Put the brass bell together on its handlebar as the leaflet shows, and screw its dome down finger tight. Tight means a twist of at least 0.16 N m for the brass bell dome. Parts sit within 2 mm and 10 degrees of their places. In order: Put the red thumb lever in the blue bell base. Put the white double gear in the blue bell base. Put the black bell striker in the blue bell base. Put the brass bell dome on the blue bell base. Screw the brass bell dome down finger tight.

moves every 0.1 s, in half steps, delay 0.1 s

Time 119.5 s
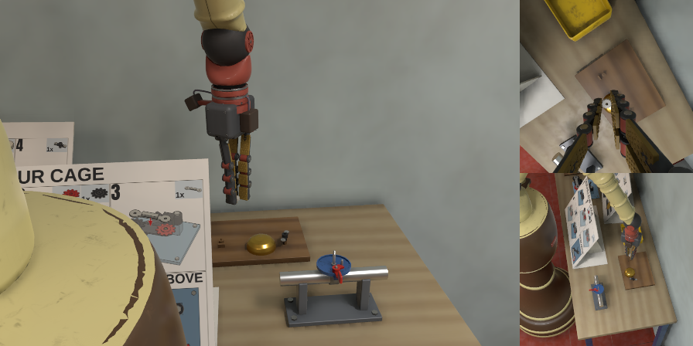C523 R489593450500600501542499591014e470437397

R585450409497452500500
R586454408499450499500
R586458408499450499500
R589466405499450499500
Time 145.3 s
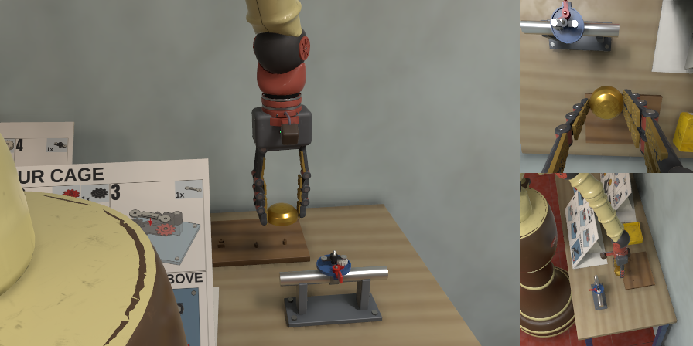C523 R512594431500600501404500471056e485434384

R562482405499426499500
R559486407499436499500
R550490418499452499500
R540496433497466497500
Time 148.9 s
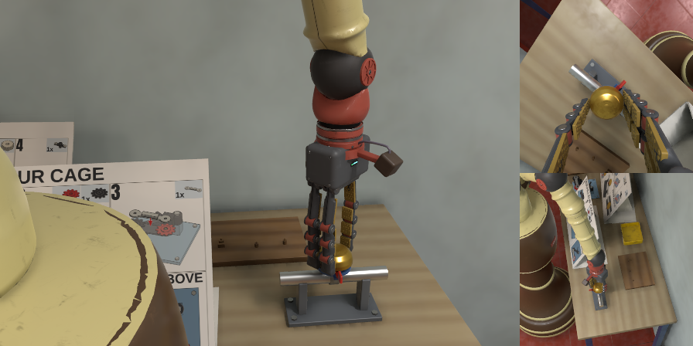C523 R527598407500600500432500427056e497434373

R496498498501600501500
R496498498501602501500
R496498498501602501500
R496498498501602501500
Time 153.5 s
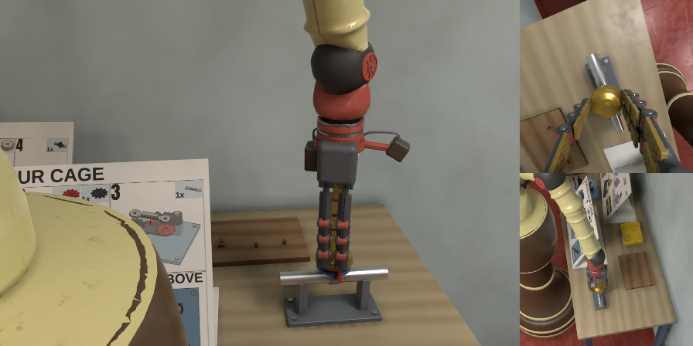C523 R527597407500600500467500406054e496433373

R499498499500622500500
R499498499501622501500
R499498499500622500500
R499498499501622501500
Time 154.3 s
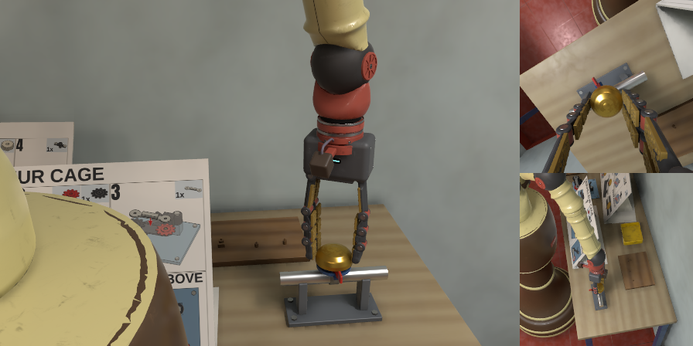C523 R527597407500600500412500548053e496433373

R497500500500622500500
R499500501500622500500
R499500501501622499500
R499500501501622499500
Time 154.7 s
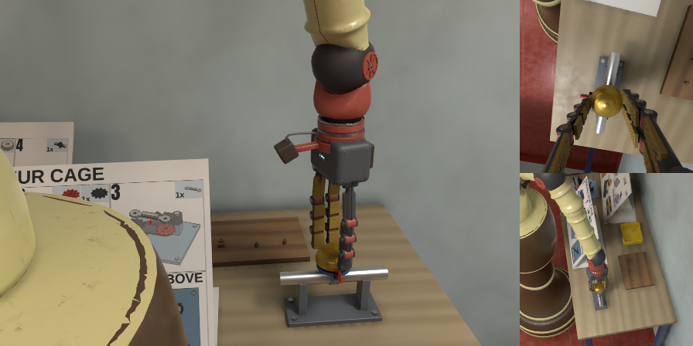C523 R527597407500600499479501598053e496433373

R500500500501622499500
R500500500503622500500
R500500500503622500500
R500500500503622500500
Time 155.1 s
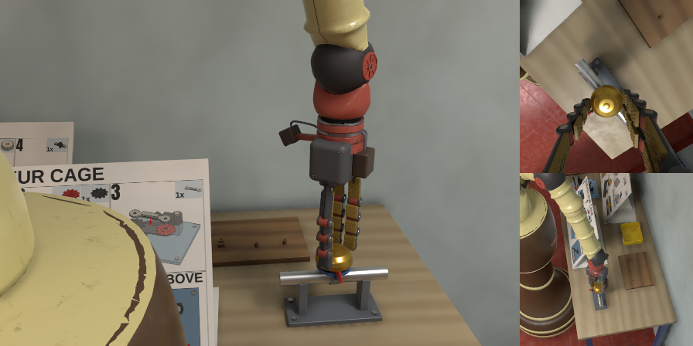C523 R527597407500600499561501579053e496433373

R500500500500622500500
R500500500500622500500
R500500500500622500500
R500500500501616499515
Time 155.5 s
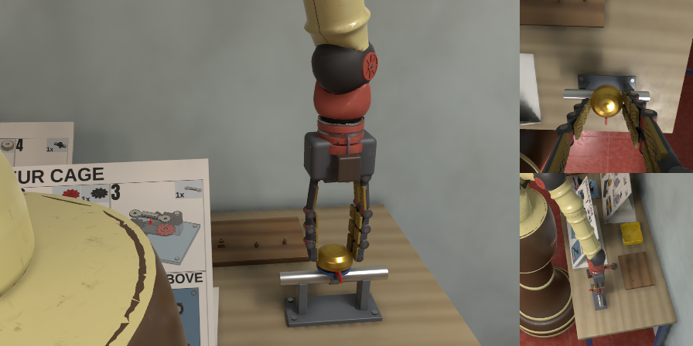C523 R527597407499600500600500494053e496433373

R500500500501580499509
R500500500500540500500
hold
hold
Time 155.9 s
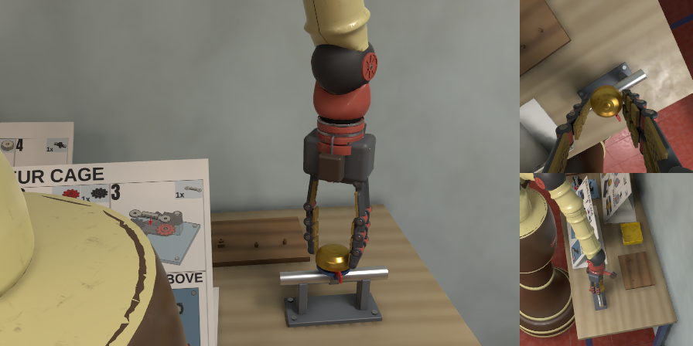C523 R527597407500600499590500457056e496433373

R499496499501500499500
R497494497
hold
hold
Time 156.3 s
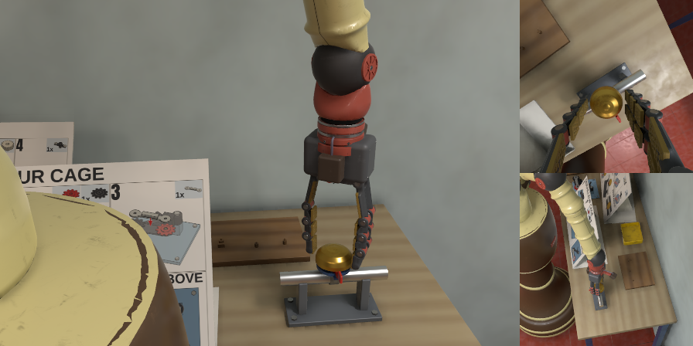C523 R527597407500600500590500457062e496433373

hold
hold
R497496497500452500500
R497496497500404500500
R497496497500378500500
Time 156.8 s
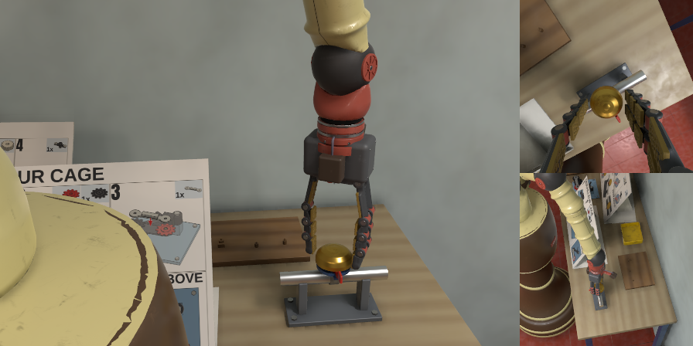C523 R527597407500600500594500467062e496433373

R497496497500378500500
R499496499500378500500
R499496499500378500500
R499498499500378497500
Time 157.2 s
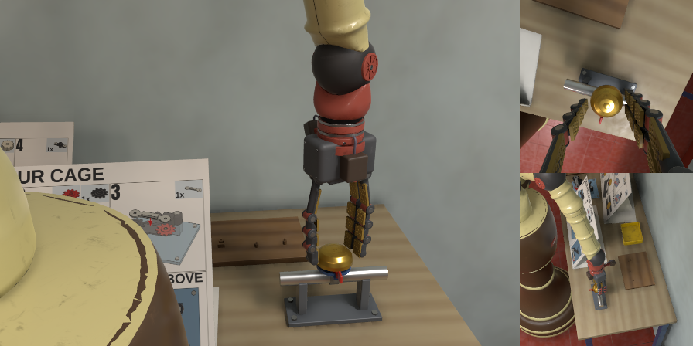C523 R527597407500600500581501559062e496433372

R499498499501378499500
R497496497500378500500
R497496497499378499500
R499496499499378499500
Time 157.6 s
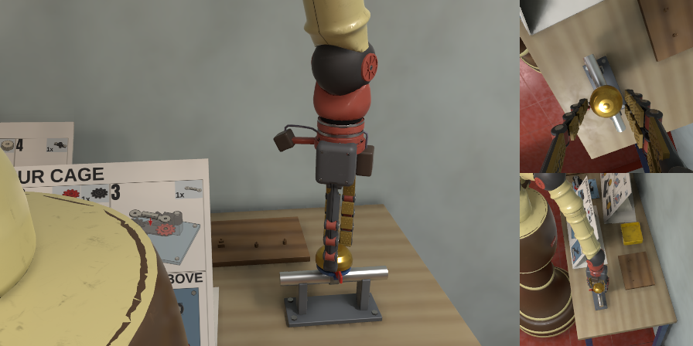C523 R527597407500600500507500600062e496433372

R499498499500378500500
R499498499500378500500
R499498499500378500500
R499496499499378499500
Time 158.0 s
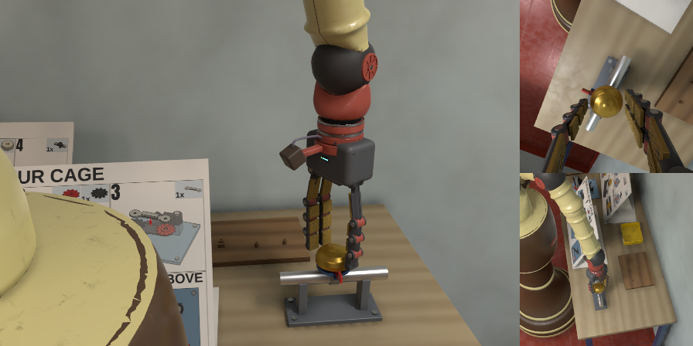C523 R527597407500600500428500570062e496433372

R499496499501380499500
R497496500501378499500
R499496499500378500500
R499496499499378499500
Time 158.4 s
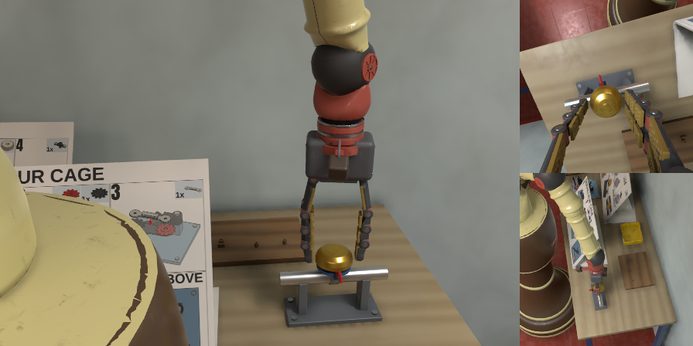C523 R527597407500600500400500501062e496433372

R499498499499378499500
R497498500501378499500
R499496499501378499500
R499496499500378500500
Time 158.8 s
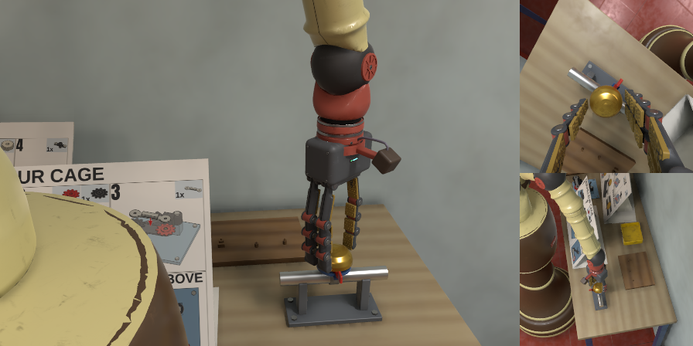C523 R527597407500600500443500418062e496433372

R499496499499378499500
R499498499500380500500
R499496499501386499488
R499496499501420499500
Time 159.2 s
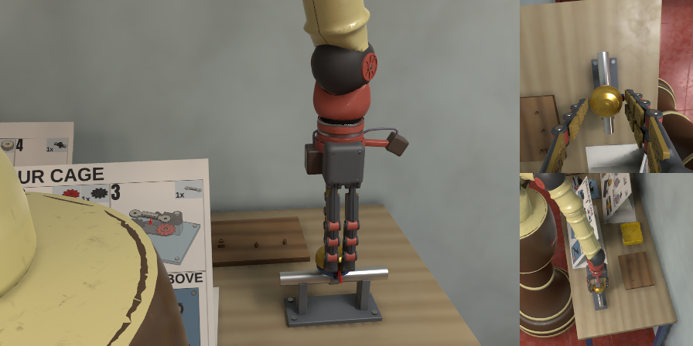C523 R527597407500600500515500401062e496433372

R499498499500460500500
R497498500500488500500
hold
hold
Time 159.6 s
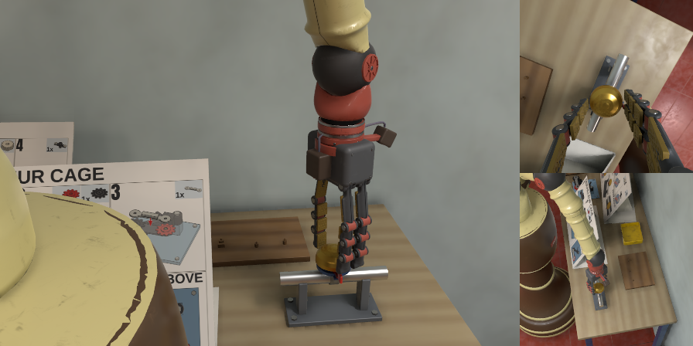C523 R527597407500600500551500414055e496433372

hold
R497498497
R497498497500500500496
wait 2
R497498497500548500500
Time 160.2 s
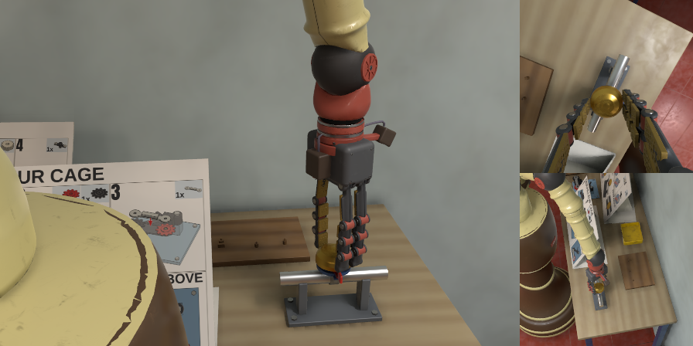C523 R527597407500600500551500414054e496433372

R497498497500596500500
R497498497499620501500
R497498497500622503500
R497498497501622501500
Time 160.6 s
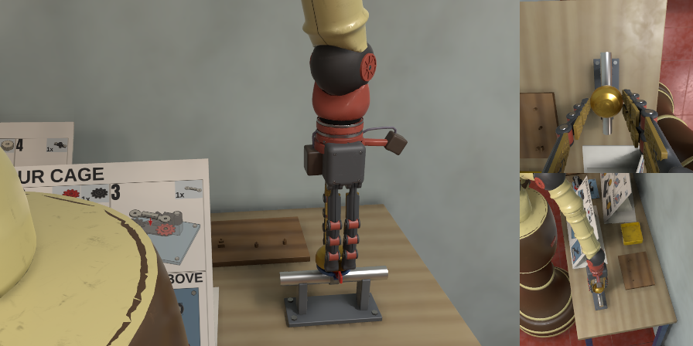C523 R527597407500600500500500400054e496433372

R497498497500622500500
R497498497500622500500
R496498498500622503500
R496498498501622501500
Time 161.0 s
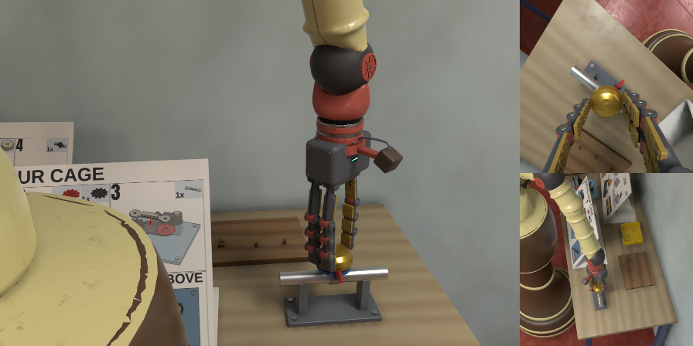C523 R527597407501600500423501436054e496433372

R497498500501622501500
R497498500501622501500
R499498499501622501500
R499498499501622501500
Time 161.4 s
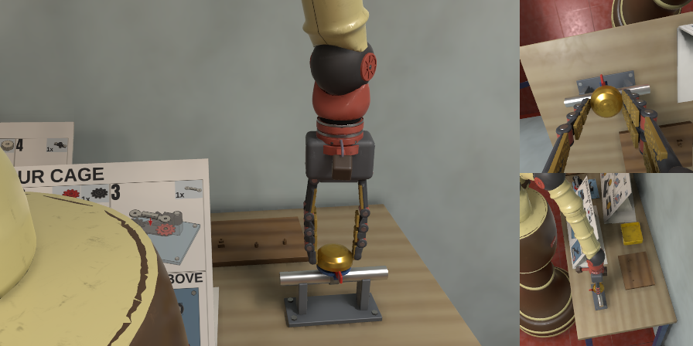C523 R527597407501600500404500527053e496433372

R499498499501622501500
R499500499501624501500
R499500499501624501500
R499500499501622501500
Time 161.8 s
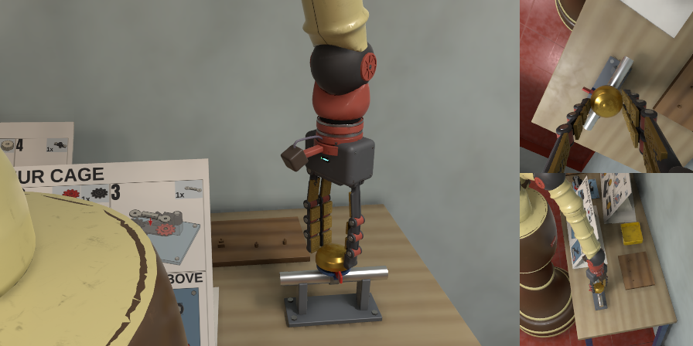C523 R527597407500600500449500586053e496433372

R499500499501622501500
R499500499500622500500
R499500499500622500500
R499500499500622500500
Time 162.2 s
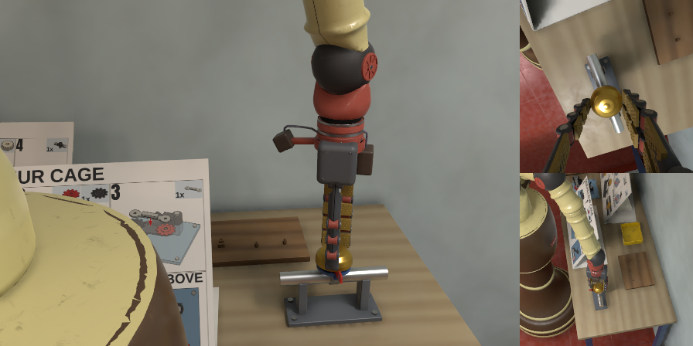C523 R527597407500600500533501594053e496433372

R500500497500622500500
R500500497500622500500
R500500497500622500500
R500500497500622500500
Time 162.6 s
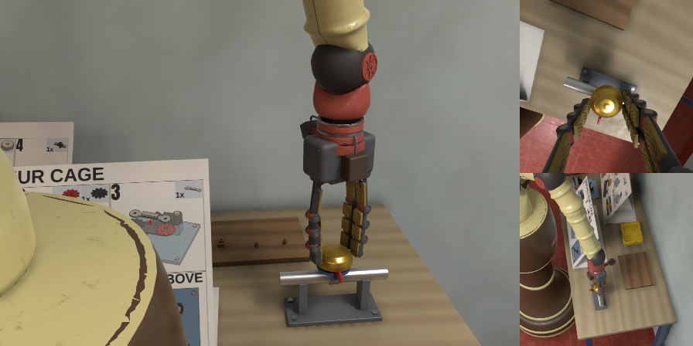C523 R527597407500600500597500526053e496433372

R499500496500614500515
R499500496500580500509
R499500496500540500500
hold
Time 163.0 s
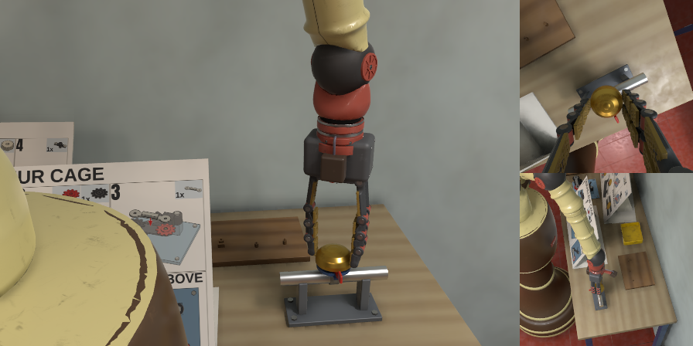C523 R527597407500600500593500462053e496433372

R499498499500502500500
hold
hold
hold
hold
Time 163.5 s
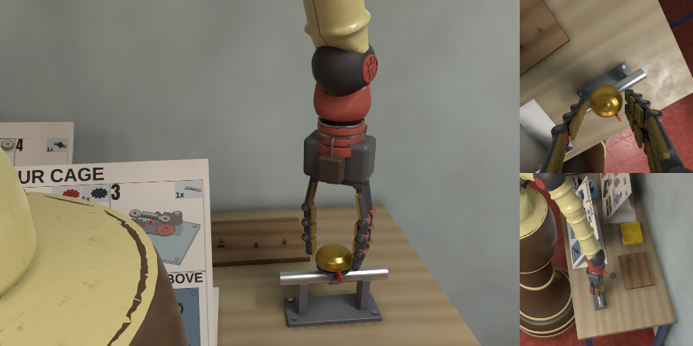C523 R527597407500600500590500457062e496433372

R499494499500452500500
R499494499500404500500
R499494499501380499500
R497496500501378499500
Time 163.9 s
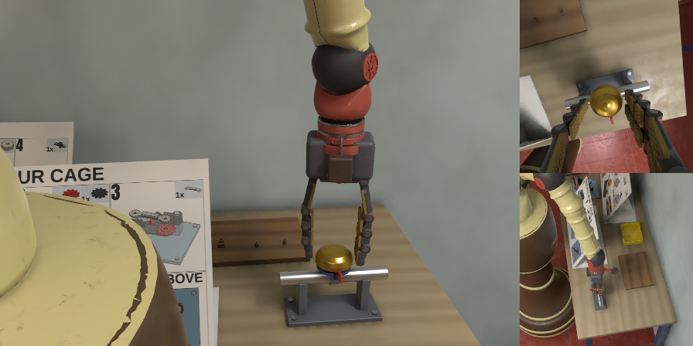C523 R527597407500600500600500498062e496433372

R499496499500378500500
R499496499499378499500
R499498499499378499500
R497498497500378500500
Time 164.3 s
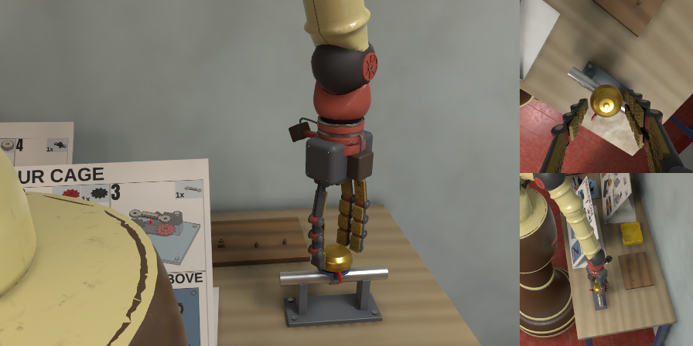C523 R527597407500600500557500582062e496433372

R499496499500378500500
R499496499500378500500
R499496499500378500500
R499498499500378500500
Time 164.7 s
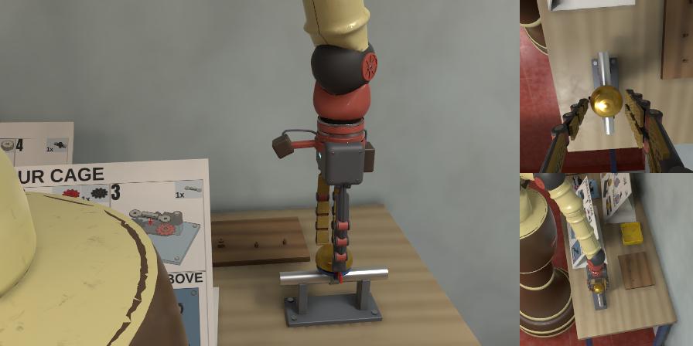C523 R527597407500600500474500597062e496433372

R499496499501378499500
R499498499500378497500
R499496499500380497500
R497496500499380499500
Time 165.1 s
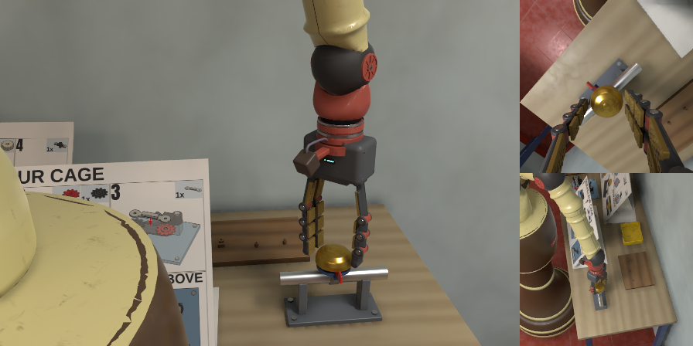C523 R527597407500600500415500552062e496433372

R499496499500378500500
R499498499500378500500
R499498499500378500500
R499496499499378499500
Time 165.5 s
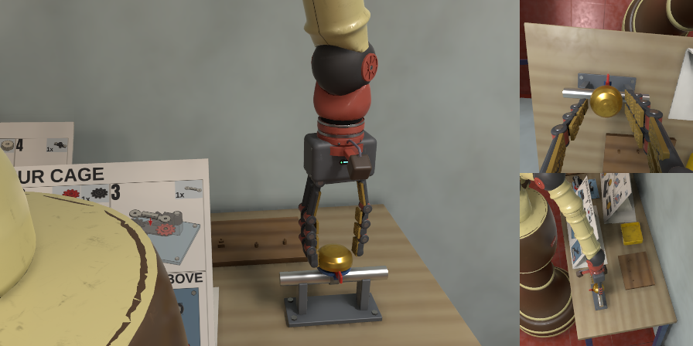C523 R527597407500600500409500459062e496433372

R499496499500378497500
R497496500501378499500
R496498498500378500500
R499498499500378500500
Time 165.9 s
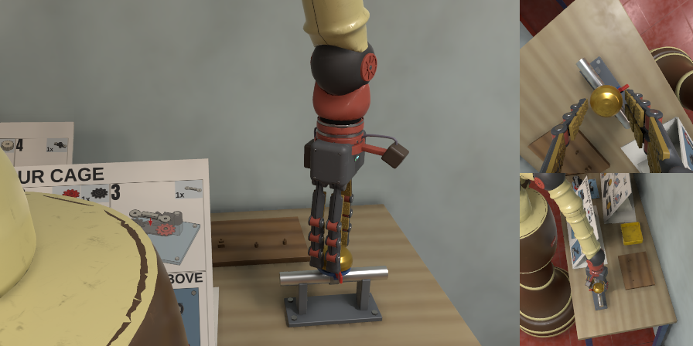C523 R527597407500600500462500408062e496433372

R499498499500378500500
R499496499500386500488
R497496497500422497500
R497498497501462499500
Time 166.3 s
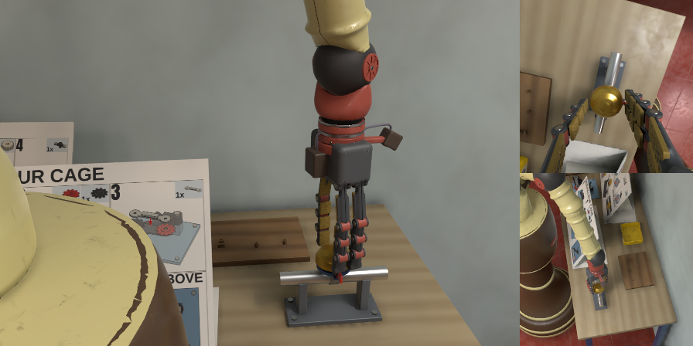C523 R527597407500600500545500411062e496433372

R497498497500488500500
hold
hold
hold
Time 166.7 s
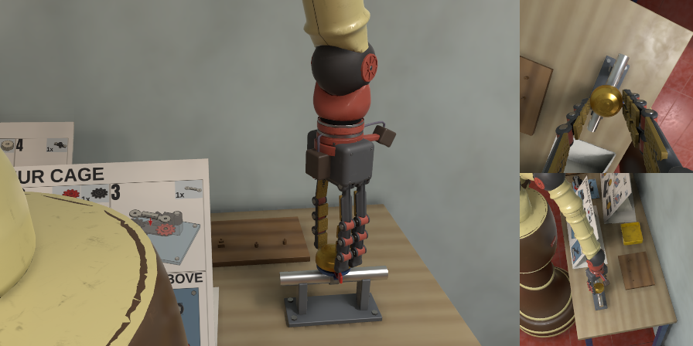C523 R527597407500600500550500413054e496433372

R499498499
R499498499500498500496
hold
hold
R499498499500548500500
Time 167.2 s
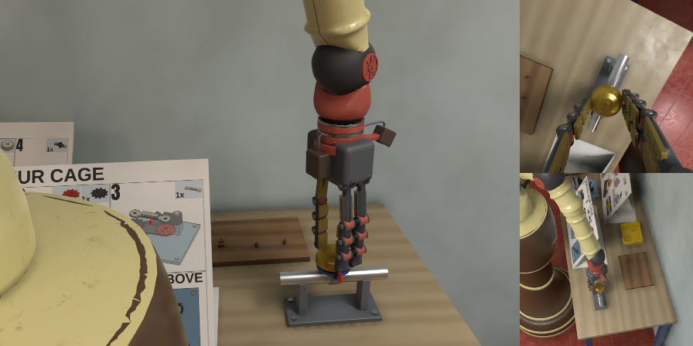C523 R527597407500600500551500414053e496433372

R499498499500598500500
R499498499500622500500
R499498499500622500500
R499498499500622500500
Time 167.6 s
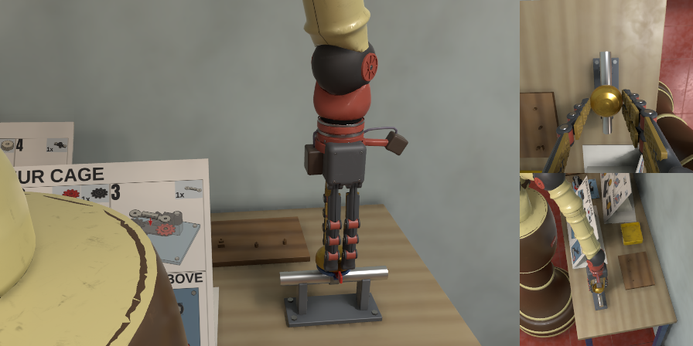C523 R527597407500600500499500400053e496433372

R499498499500622500500
R499498499500622500500
R497498497501622501500
R497498497501622501500
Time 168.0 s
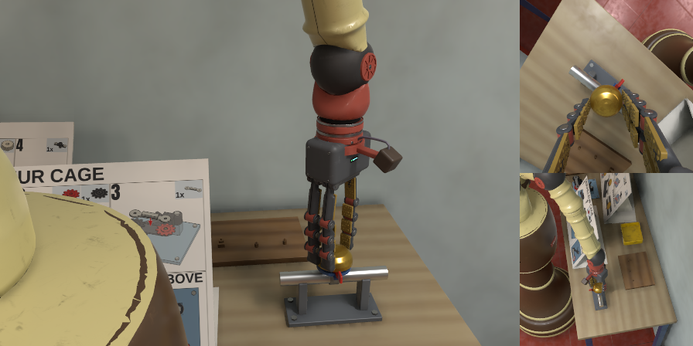C523 R527597407500600500423500436053e495433372

R497498497501622501500
R497498497500622500500
R497500497500622500500
R497500497500622503500
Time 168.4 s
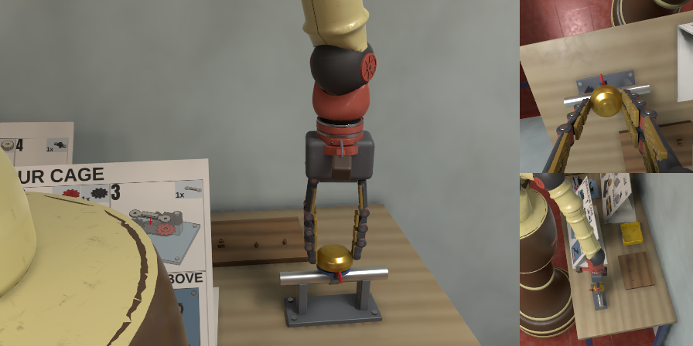C523 R527597407501600500401501517053e495433372

R497500497501622501500
R497500497501622501500
R497500497501622501500
R497500497501622501500
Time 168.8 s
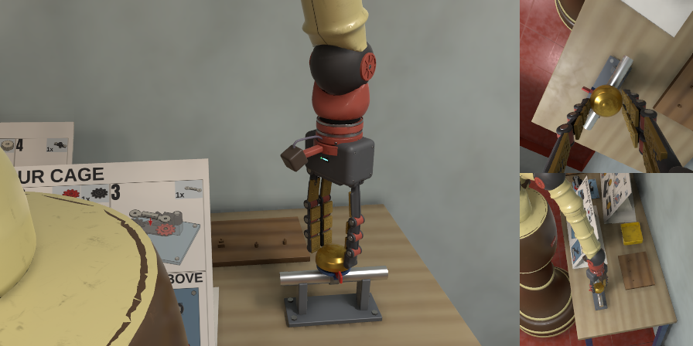C523 R527597407501600500449500586053e495433372

R497500497501622501500
R497500497501622501500
R497500497501622501500
R497500497500622500500
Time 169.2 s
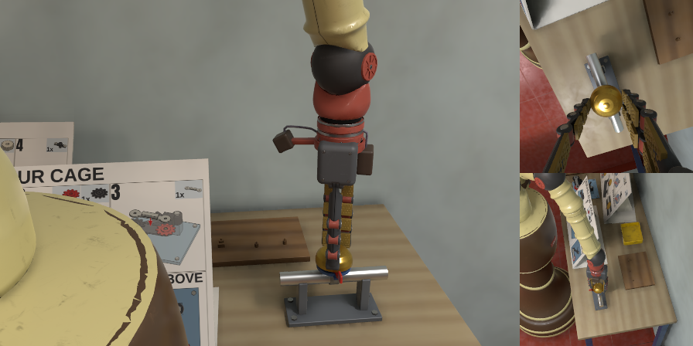C523 R527597407500600500533500595053e496433372

R497500497500622500500
R497500497500622500500
R497500497501622501500
R497500497501622501500
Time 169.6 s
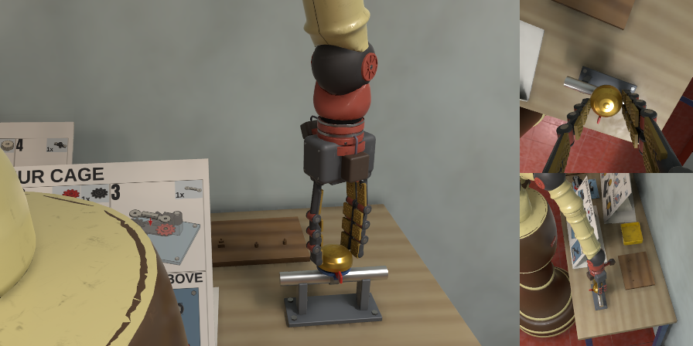C523 R527597407500600500593500536053e496433372

R497500497500616500515
R497500500499580501510
R499500499500540500500
R499500499500512500500
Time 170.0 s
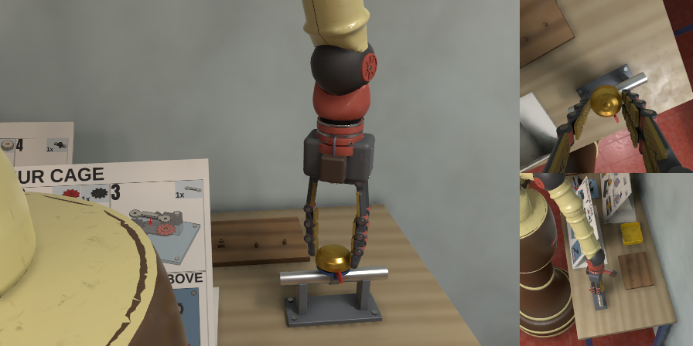C523 R527597407500600500591500460053e496433372

hold
hold
R499496499500500500500
hold
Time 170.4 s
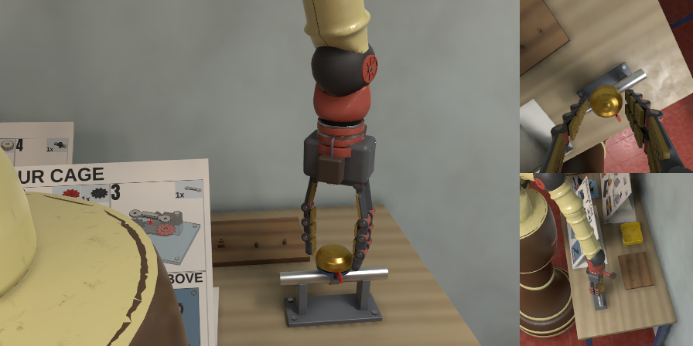C523 R527597407500600500590500457063e496434372

hold
R497496500500452500500
R497494500500404500500
R499494499500380500500
R497496497501378499500
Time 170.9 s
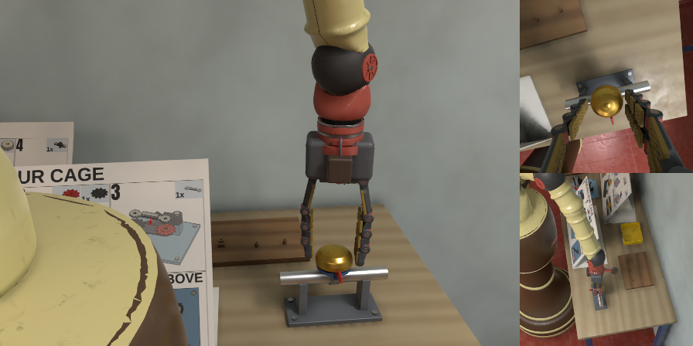C523 R527597407500600500600500509063e496433372

R497498497501378499500
R497496497499378499500
R499496499499378499500
R499496499500378500500
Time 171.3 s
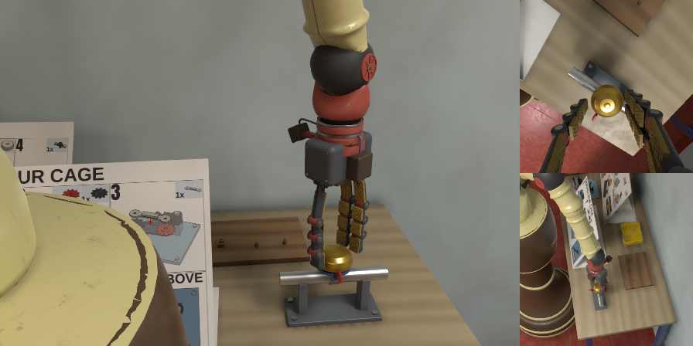C523 R527597407500600500557500582063e495433372

R499498499500378500500
R499496499500378500500
R499496499500378500500
R499496499500378500500
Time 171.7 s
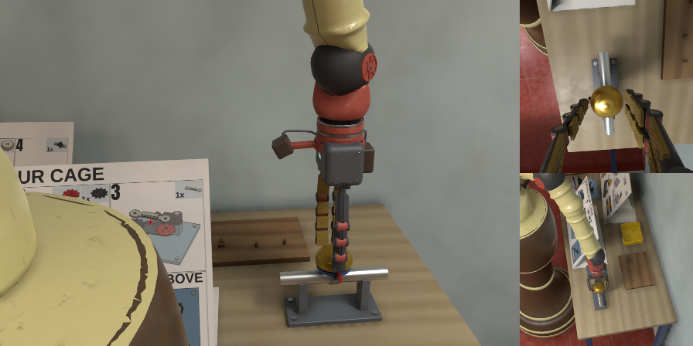C523 R527597407500600500485500599063e496433372

R499498499500378497500
R499498499500378497500
R499498499500380500500
R499496499500380500500
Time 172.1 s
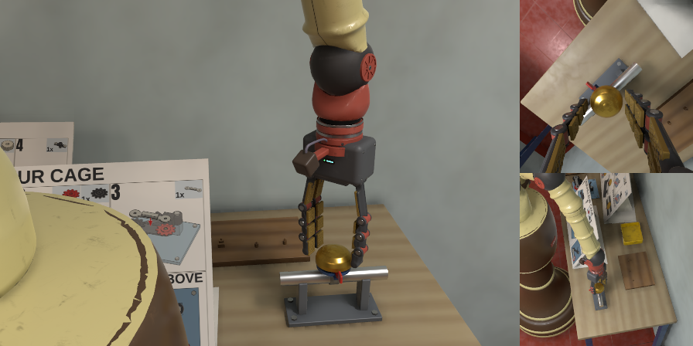C523 R527597407500600500410500543063e496433372

R499496499500378500500
R497496497500378497500
R499498499500378497500
R496498498499378499500
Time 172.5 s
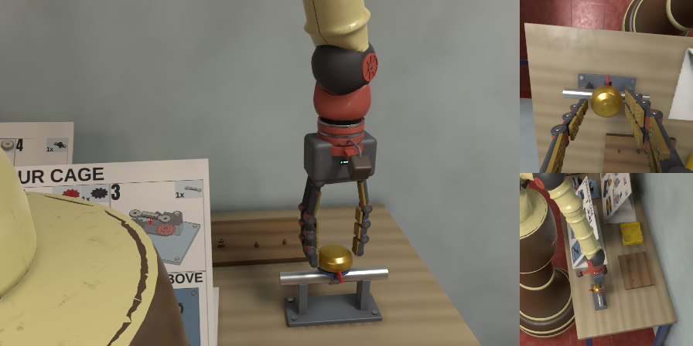C523 R527597407500600500409500459063e495433372

R497498500500378500500
R499496499500378500500
R499496499500378500500
R499496499499378499500
